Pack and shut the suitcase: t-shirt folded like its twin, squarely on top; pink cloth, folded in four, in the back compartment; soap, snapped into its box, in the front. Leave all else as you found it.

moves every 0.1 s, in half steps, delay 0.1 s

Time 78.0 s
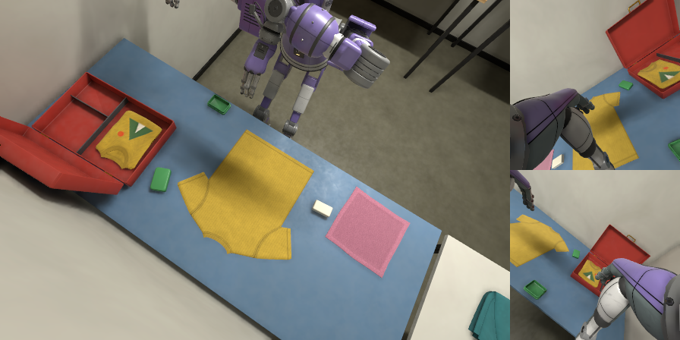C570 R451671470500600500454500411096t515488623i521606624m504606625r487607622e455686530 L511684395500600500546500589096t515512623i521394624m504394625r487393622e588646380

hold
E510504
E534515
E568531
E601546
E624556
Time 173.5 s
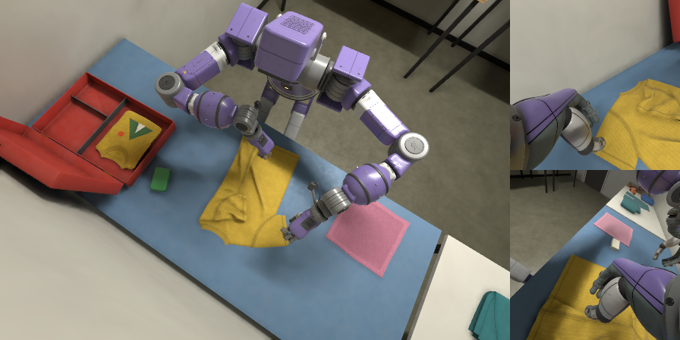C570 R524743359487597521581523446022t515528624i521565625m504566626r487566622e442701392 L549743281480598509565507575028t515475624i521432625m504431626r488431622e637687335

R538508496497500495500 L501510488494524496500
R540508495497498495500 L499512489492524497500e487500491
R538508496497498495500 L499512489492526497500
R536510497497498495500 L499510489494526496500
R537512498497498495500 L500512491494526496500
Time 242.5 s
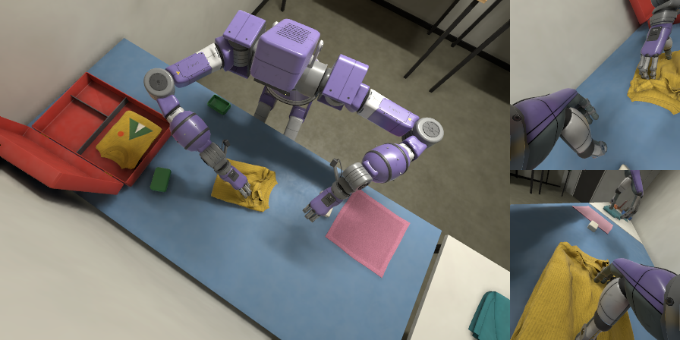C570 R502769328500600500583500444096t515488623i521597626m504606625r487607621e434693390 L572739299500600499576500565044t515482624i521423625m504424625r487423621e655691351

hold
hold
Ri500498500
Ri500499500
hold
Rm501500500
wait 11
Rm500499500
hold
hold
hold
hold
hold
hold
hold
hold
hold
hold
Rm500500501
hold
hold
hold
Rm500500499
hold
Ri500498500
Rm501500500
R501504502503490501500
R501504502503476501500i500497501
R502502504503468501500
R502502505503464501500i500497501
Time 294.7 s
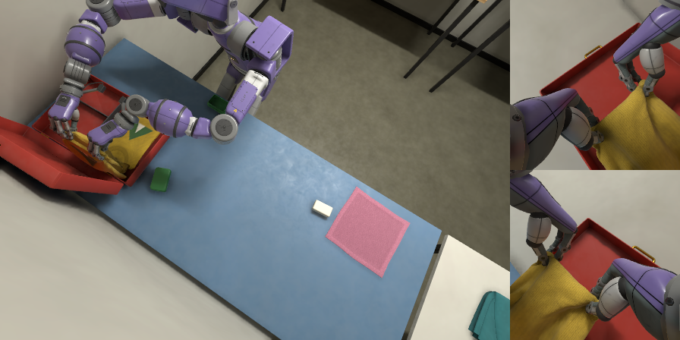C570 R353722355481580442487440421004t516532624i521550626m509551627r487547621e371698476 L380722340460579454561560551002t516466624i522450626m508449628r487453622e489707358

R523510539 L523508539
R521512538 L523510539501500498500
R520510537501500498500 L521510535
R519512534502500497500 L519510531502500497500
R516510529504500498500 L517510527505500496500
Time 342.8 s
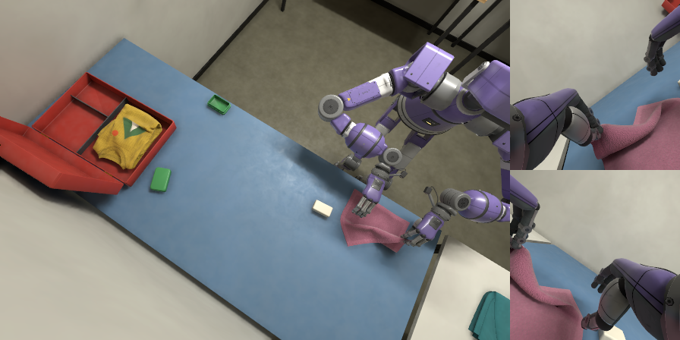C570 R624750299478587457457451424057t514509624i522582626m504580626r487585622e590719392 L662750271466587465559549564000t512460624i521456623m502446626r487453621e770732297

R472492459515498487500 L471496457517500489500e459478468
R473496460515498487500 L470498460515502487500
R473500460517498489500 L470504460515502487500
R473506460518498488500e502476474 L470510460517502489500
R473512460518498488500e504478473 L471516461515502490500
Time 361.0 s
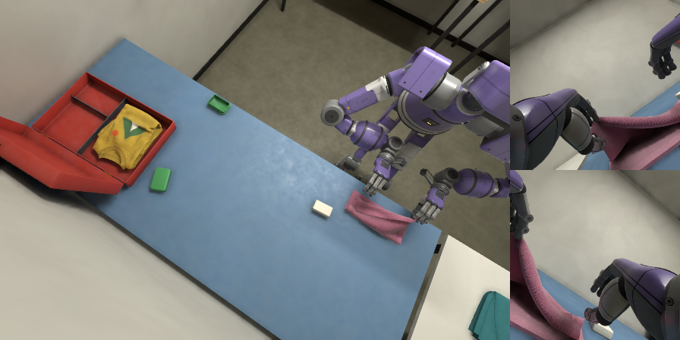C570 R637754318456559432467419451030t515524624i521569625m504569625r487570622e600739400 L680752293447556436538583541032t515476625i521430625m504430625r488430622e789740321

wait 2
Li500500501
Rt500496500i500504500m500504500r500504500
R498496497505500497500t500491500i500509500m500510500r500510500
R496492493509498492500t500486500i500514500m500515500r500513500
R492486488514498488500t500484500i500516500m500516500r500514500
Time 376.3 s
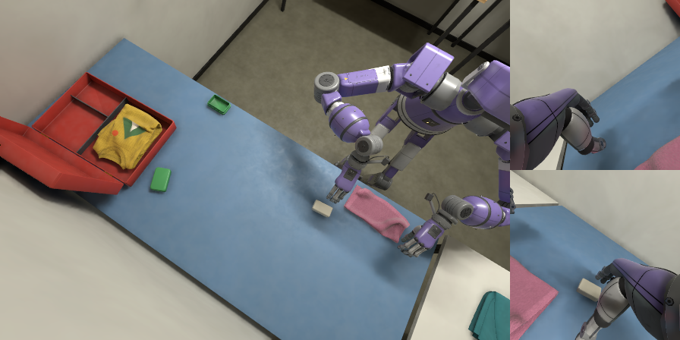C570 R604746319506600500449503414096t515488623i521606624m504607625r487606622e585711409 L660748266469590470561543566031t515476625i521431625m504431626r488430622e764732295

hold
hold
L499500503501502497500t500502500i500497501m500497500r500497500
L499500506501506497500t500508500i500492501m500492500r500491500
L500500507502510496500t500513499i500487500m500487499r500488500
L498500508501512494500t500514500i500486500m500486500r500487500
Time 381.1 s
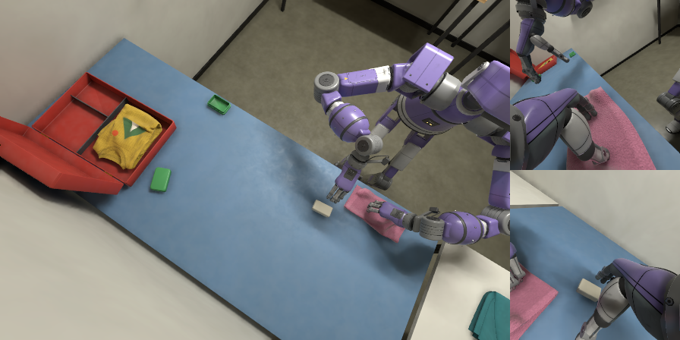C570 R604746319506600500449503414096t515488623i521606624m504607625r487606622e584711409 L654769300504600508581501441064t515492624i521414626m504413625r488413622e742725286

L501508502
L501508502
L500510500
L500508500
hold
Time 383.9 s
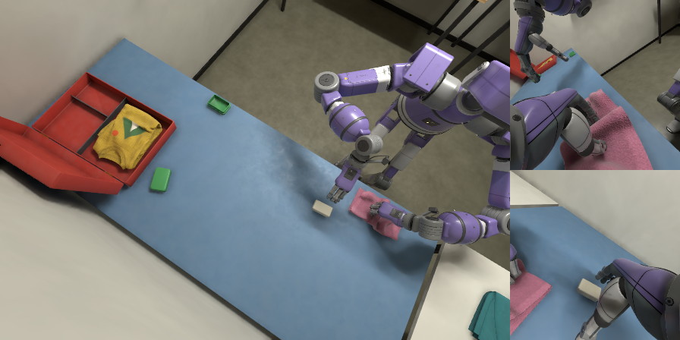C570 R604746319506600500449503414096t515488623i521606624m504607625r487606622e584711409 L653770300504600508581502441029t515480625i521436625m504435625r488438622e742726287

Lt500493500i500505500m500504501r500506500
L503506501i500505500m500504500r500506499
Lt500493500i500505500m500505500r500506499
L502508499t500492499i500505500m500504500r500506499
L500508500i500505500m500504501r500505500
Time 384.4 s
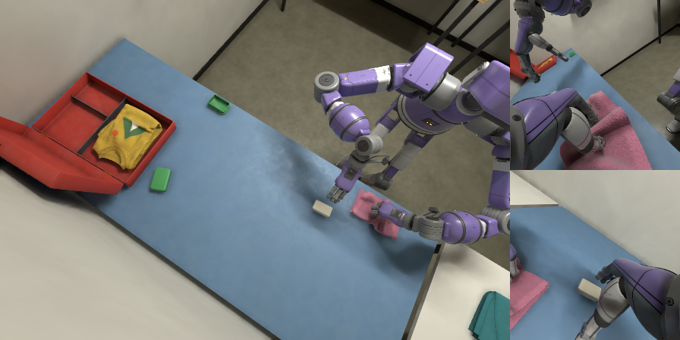C570 R604746319506600500449503414096t515488623i521606624m504607625r487606622e584711409 L654770300504600508581502441016t515473625i521442626m504442625r487446622e742726287

Lt500492499i500506499m500504500r500505500
Lt500498499i500507499m500505500r500505500
Li500507499m500505500
Lm500505500
Lt500497500i499506499m500505500
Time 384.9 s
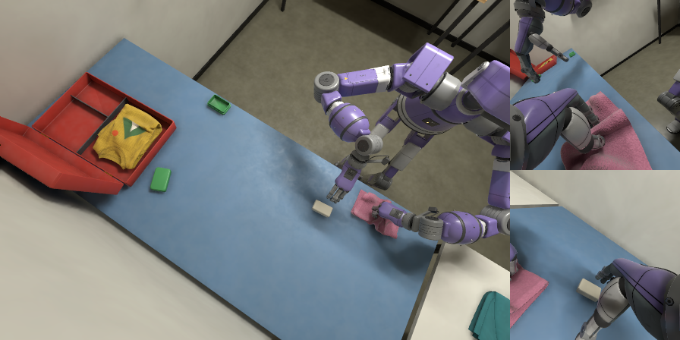C570 R604746319506600500449503414096t515488623i521606624m504607625r487606622e584711409 L653770300504600508581502441011t515473625i522448626m504448626r487452622e742726287

Li499502500
Lt501483496i499509497m500504498
Lt503471491i498515494m501507496
L503508498t504463485i498521490m501510494
hold
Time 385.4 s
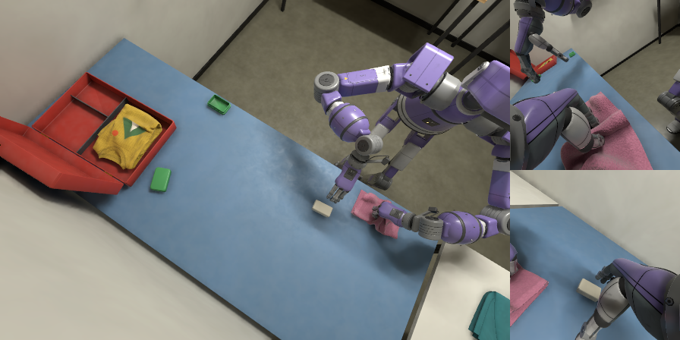C570 R604746319506600500449503414096t515488623i521606624m504607625r487606622e584711409 L653770300504600508581502441006t514471625i518450625m504450625r487452622e742726287

Lt505466486
hold
L503508501i498520490m500511495
hold
Lt504466486
Li497520490
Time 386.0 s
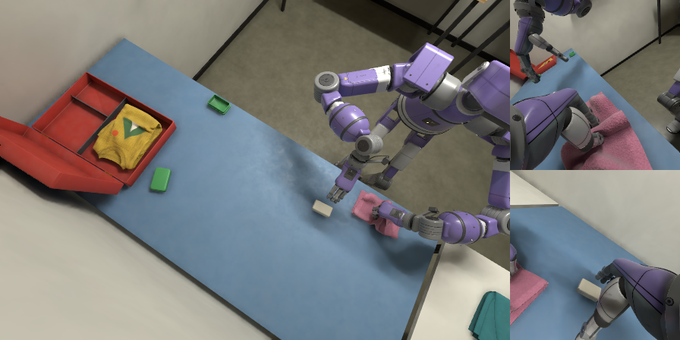C570 R604746319506600500449503414096t515488623i521606624m504607625r487606622e584711409 L653770301504600508581502441004t515469624i522451625m502451626r487452622e742726287

hold
Lm503511495
hold
hold
Lm498511494
hold
hold
L503508501
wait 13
R498502497t500505501i500489501m500494500r500495500 L503504501
R494502492t500511501i500484501m500489500r500489500 L503498501
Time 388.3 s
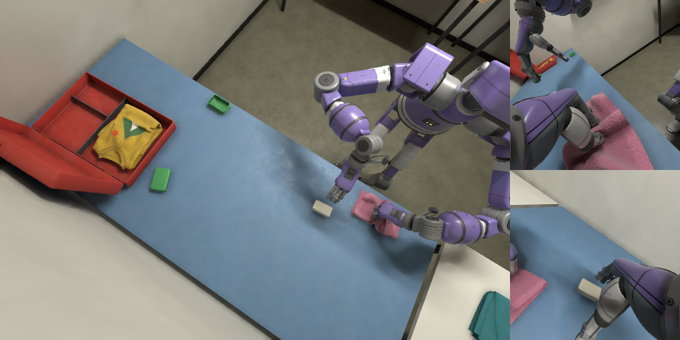C570 R604746319506600500449503414096t515488623i521606624m504607625r487606622e584711409 L653770300504600508581502441004t516469625i521451625m508451626r487452622e742726287

R493502486500498500500t500511501i500490501m500488500r500488500 L503488501
R490502485497496499500t500506500i500495500m500489500r500490500 L503478501500500500500
R488502482497496499500t500505500m500495500r500495500 L500468500
R485504478497496499500i500497500m500499500r500497500 L500462500
R486504476497494499500t500514501i500492501m500498500 L500460500
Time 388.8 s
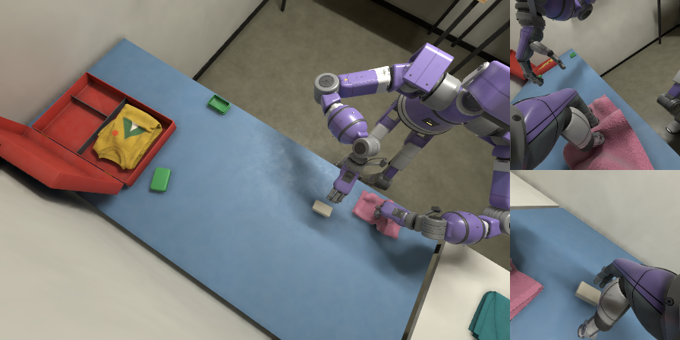C570 R602746316506600499451502413077t515500624i521591625m504591625r487592622e585712408 L654766300504600508581501441004t516469625i521451625m508450626r487452622e742725286

R485508478497494499500t500503500i500498500m500499500 L500460500
R488508482497496499500t500499500i500501500 L500458500
R489508483 L500458500
R489508483498498501500 L499460498
R489510483498498501500i500501500 L498460497
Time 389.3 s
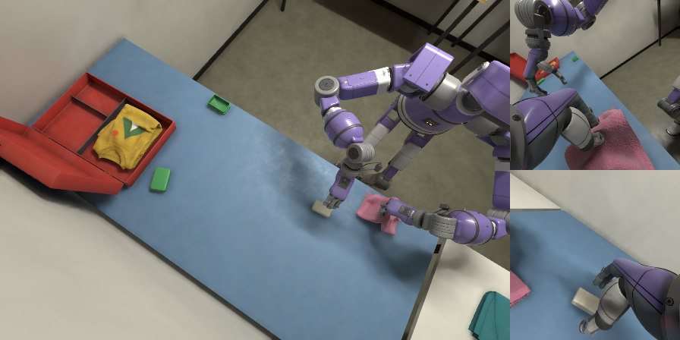C570 R598748310507600497454501411071t515504625i521589625m504591625r487591622e585713405 L654756300504600508581501441004t516469625i521451625m508450626r487452622e742721284

R489512483 L499460498
R490512485 L499460498
R491514487 L498458497
R493514486 L497460495e494474492
R493516486 L496458493
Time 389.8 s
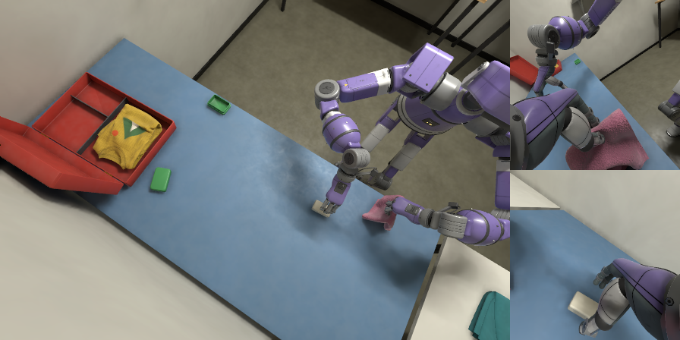C570 R595751306507600497455500411072t515503625i521590625m504591625r487591622e586714403 L653745300504600508581501441004t516469625i521451625m508450626r487452622e740716282

R491518487 L497460492
R493520490 L497462492
R493518490500502500500 L496462493
R494516492 L497466495
R496514493 L497470495
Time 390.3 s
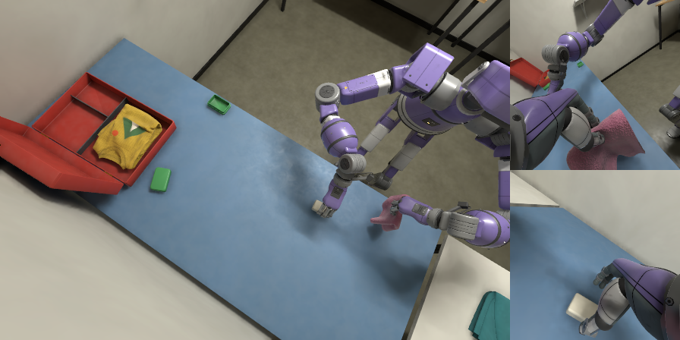C570 R594755303507600497455500411072t515503625i521590625m504591625r487591622e587716400 L652735298504600508581502441004t516469625i521451625m508450626r487452622e738711281

R498510497 L497478495
R499506498 L498486497
R499504498 L499492498
hold
hold
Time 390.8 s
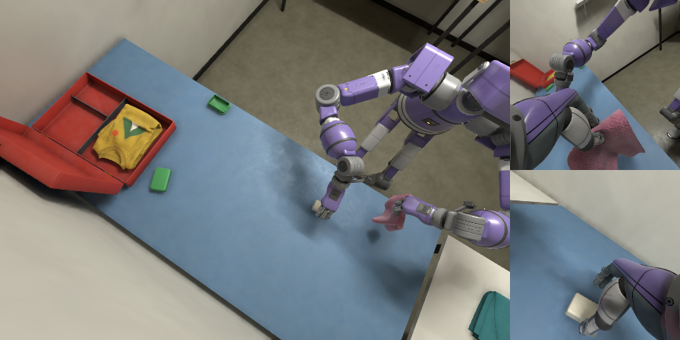C570 R593758302507600497454500411072t515503625i521590625m504591625r487591622e587717400 L652730297504600508581501441004t516469625i521451625m508450626r487452622e736708280

hold
hold
hold
hold
hold
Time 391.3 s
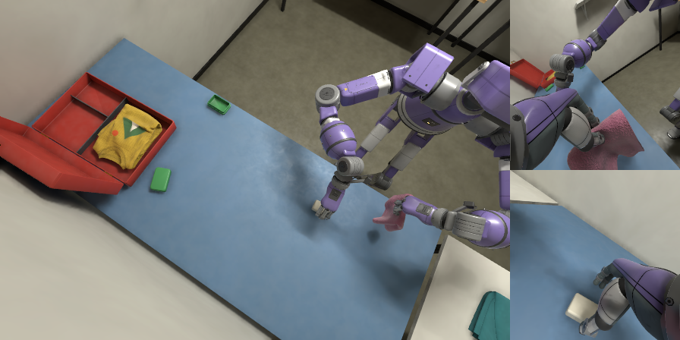C570 R593758302507600497454500411072t515503625i521590625m504591625r487591622e587717400 L652730297504600508581501441004t516469625i521451625m508450626r487452622e736708280

hold
hold
hold
hold
hold
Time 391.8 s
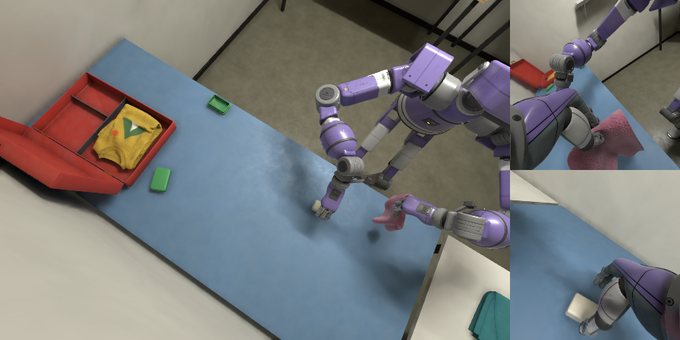C570 R593758302507600497454500411072t515503625i521590625m504591625r487591622e587717400 L652730297504600508581501441004t516469625i521451625m508450626r487452622e736708280

R500506500i500499500m500499500r500499500
R500512500t500504500i500495500m500495500r500495500
R500520500e499500503
R500524500
R500528500t500502500m500499500
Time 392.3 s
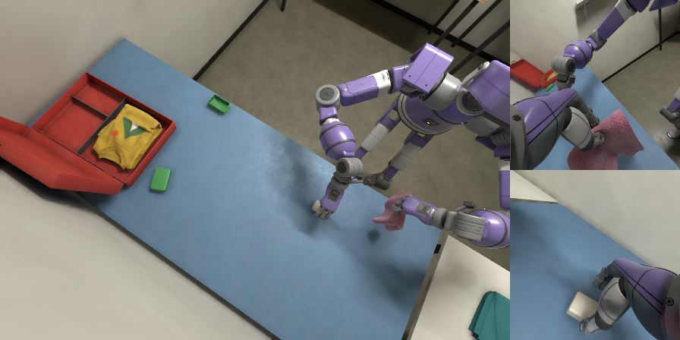C570 R593761302506600497454500411065t515506625i521586625m504586625r487587622e587718400 L652730297504600508581501441004t516469625i521451625m508450626r487452622e736708280

R501528502t500510500i500494500m500497500
R501528502t500501500i500499500m500499500
R500526500i500501500
R500522500m500501500
R500518500
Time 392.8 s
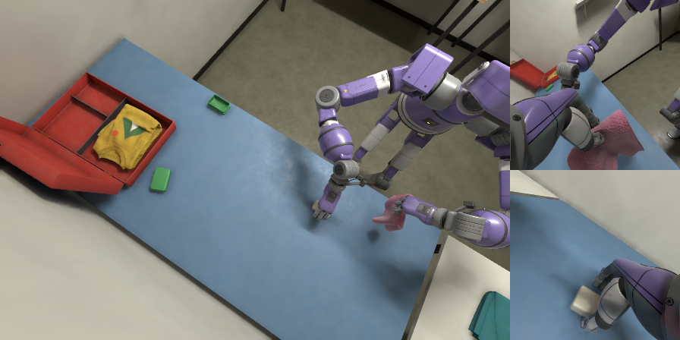C570 R593767302507600497454500411060t515509625i521584625m504585625r487586622e588720400 L652730297504600508581501441004t516469625i521451625m508450626r487452622e736708280

hold
hold
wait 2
Rt500502500i500497500m500497500r500497500
Rt500508500i500492500m500492500r500492500
Rt500511500i500488500m500488500r500488500
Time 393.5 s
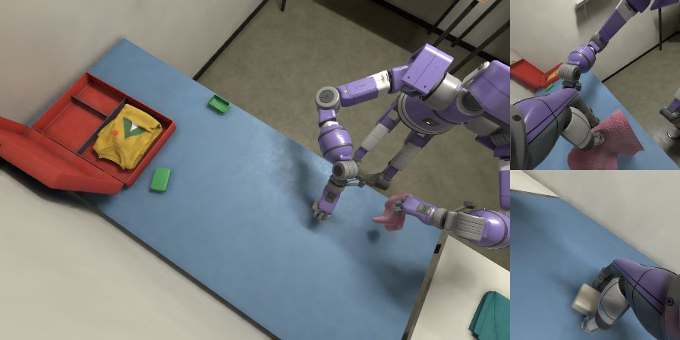C570 R593769302507600497454500411060t515509625i521583625m504584625r487585622e589721400 L652730297504600508581501441004t516469625i521451625m508450626r487452622e736708280

Rt500511500i500488500m500488500r500488500
Rt500510500i500495500m500495500r500495500
Rt500500499i500499500m500500499r500494500
Rt500507498i500497499m500499499r500499500
Rt500513497i500492498m500496498r500498499
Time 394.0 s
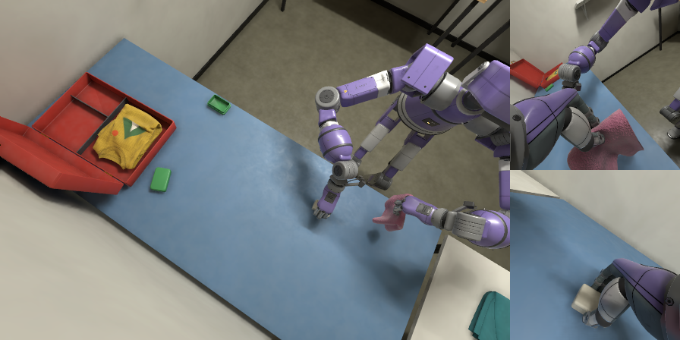C570 R593769302507600497454500411043t515516625i521574626m504574625r487573622e589721400 L652730297504600508581501441004t516469625i521451625m508450626r487452622e736708280

Rt501518497i500491498m500495499r501497499
Rr501497499
Rt500518497i500490498m500495499r501498500
Rr500498500
Rt500517497
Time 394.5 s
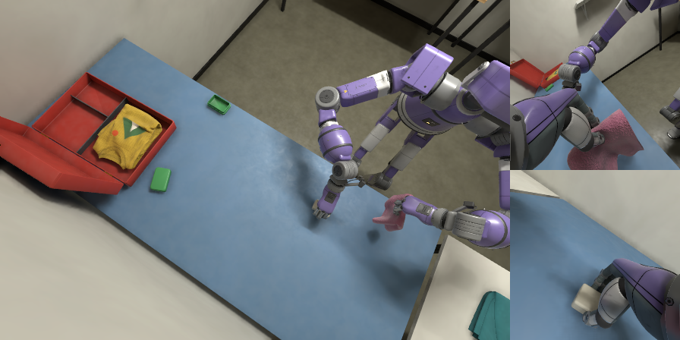C570 R593769302507600497454500411040t516518624i521573625m504573625r488573622e589721400 L652730297504600508581501441004t516469625i521451625m508450626r487452622e736708280

Ri499490498
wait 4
R500494500 L494496499
R502486499 L486492497
R503474501 L475488495
R504466499 L465484495
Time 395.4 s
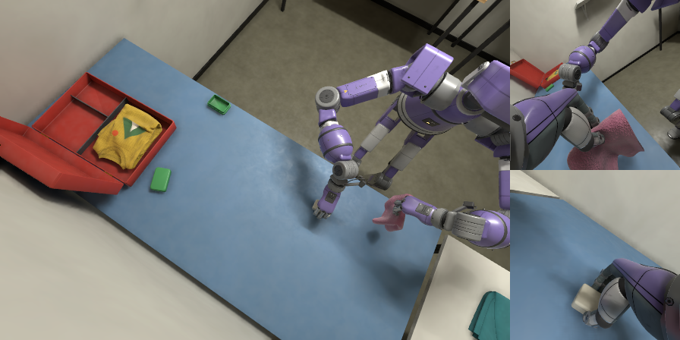C570 R593768302506600497454500411040t516518624i521573625m504573625r487573622e589721400 L651729297504600508581501441004t516469625i521451625m508450626r487452622e735708280

R506460501 L455480494
R507458503 L448478491
R506462506501498502500 L443482490
R507468507499498503500 L440486490499496503500
R510476508498498504500 L439492488499492506500
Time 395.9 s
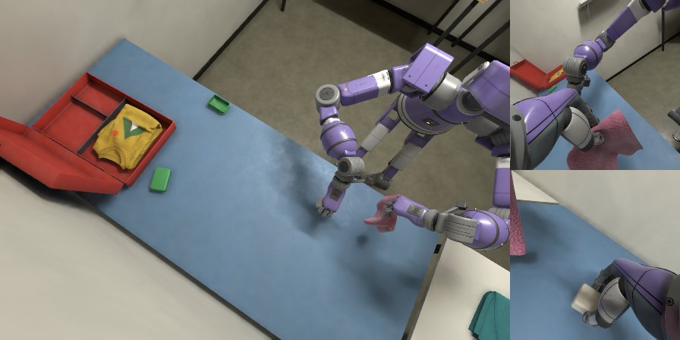C570 R594758303506600497454500411040t516518624i521573625m504573625r487573622e587717400 L639725295504600508581501441004t516469625i521451625m508450626r487452622e722704281

R509476510494498506500 L439492488500490507500
R511478512493498507500 L439494488501488509500
R512480514491496508500 L440494490502486511500
R514482517490496509500 L440494490503484512500
R513482520490496509500t499517497m500495499r500497499 L439494488502482513500
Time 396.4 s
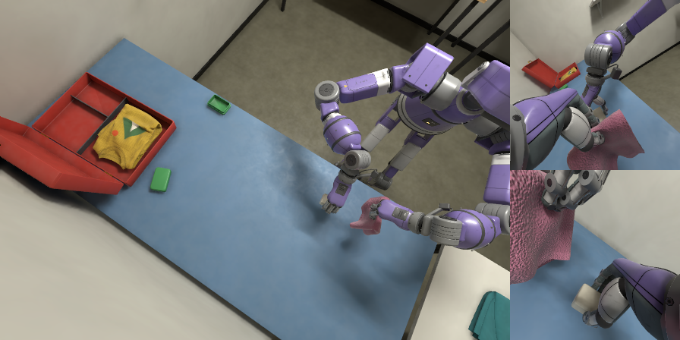C570 R597753305501600492457493410040t516518624i521573625m504573625r487573622e586716403 L623723292498600509585507448004t516469624i521451625m508450626r487452622e711702284

R516484523489496512500 L439494488503480515500e475494510
R517484525487494513500 L437496489503478515500
R520486525487494513500 L439496488503478515500
R518488527487494513500e498490533 L438498491501478516500
R518490531487496513500 L437498489502478518500
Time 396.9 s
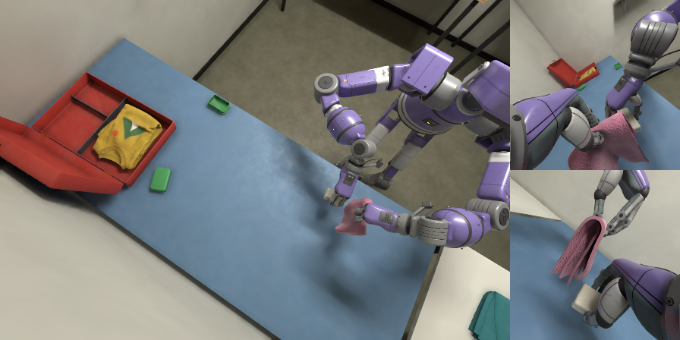C570 R600748311490598481462479410040t515518624i521573625m504573625r487573621e586715412 L607722289484598511592518464004t515469624i521451625m508450627r487452622e704701288

R520492533487496513500 L437498489504478517500
R520494533489494512500t501518497i500489498m500494499 L439498488503478515500
R518496531489494512500 L443500490503480515500
R516498528490496509500 L448500491502482513500
R514498524493498507500 L457500493502486511500
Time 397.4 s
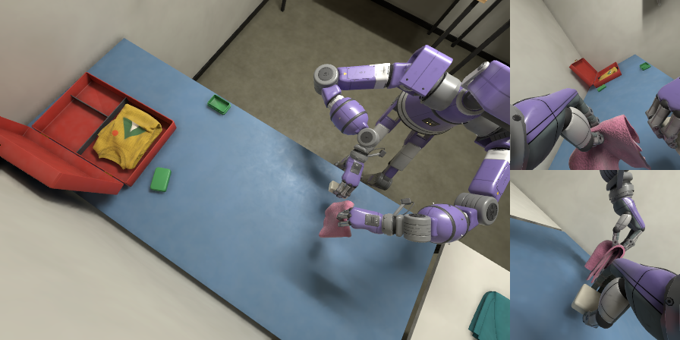C570 R605746318480593470469465411040t515517624i521572625m504572625r487572621e586714421 L590721286469595509593532483004t515469624i521451625m509449627r487452622e696702292

R511500519494498506500 L468500495500490507500
R507500514 L478500496501492504500
R504500507 L489500498499496503500
hold
L500500500
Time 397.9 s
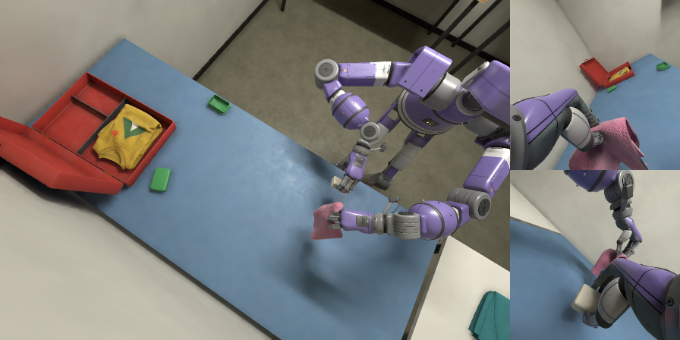C570 R607746322476591465472460413040t515517624i521572625m504572625r487572621e587713426 L582721285464593507593537491004t515469624i521451625m509449627r487452622e691702296

hold
hold
hold
hold
R500500500498500501500
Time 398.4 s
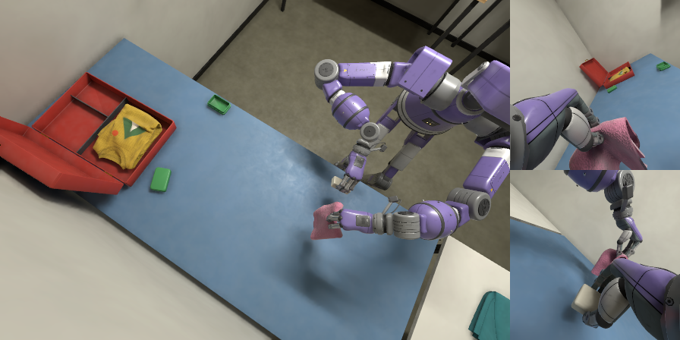C570 R607746322476591466472460413040t515517624i521572625m504572625r487572621e587713426 L582721285463593507592537491004t515469624i521451625m509449627r487452622e691702296

hold
hold
hold
hold
hold
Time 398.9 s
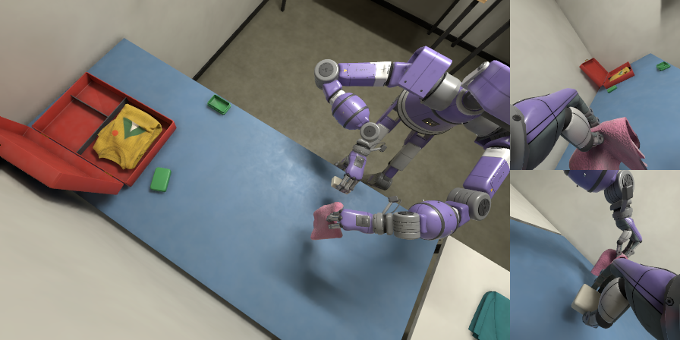C570 R607746322476591465473459413040t515517624i521572625m504572625r487572621e587713426 L582721285463593507592537491004t515469624i521451625m509449627r487452622e691702296

hold
hold
hold
Re507516503
Re513534505
Re519548507
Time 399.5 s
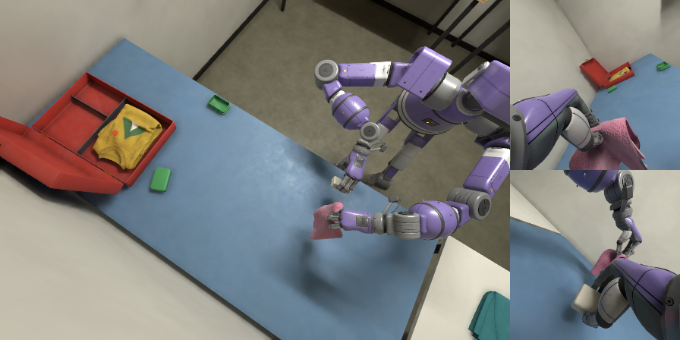C570 R607746322476591465473459413040t515517624i521572625m504572625r487572621e587714427 L582721285463593507592537491004t515469624i521451625m509449627r487452622e691702296

Re523552506
Re529558504
Re533560502
Re538564499
Re544568497
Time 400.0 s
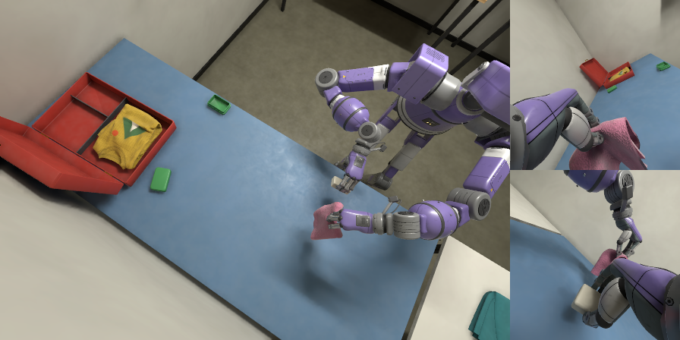C570 R607746322476591465473459413040t515517624i521572625m504572625r487572621e594728428 L582721285463593507592537491004t515469624i521451625m509449627r487452622e691702296

Re550570492
Re551564490
Re533540492
hold
hold
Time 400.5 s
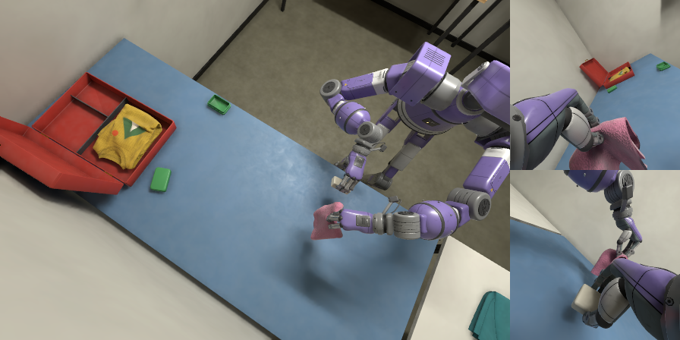C570 R607746322476591465473459413040t515517624i521572625m504572625r487572621e605743427 L582721285463593507592537491004t515469624i521451625m509449627r487452622e691702296

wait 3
B501499500
B502497499
B503495499
R498500501 B503493498
B504491498
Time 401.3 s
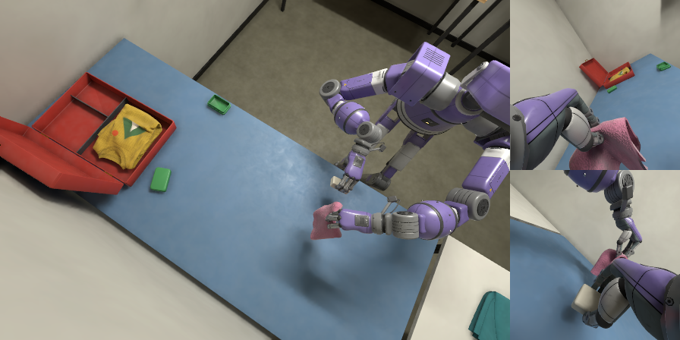C570 R606746322476591465472459413040t515517624i521572625m504572625r487572621e604743427 L581721285463593507592537491004t515469624i521451625m509449627r487452622e690702296

B505489498
B507488498
B508486497
B509484496
B509483496
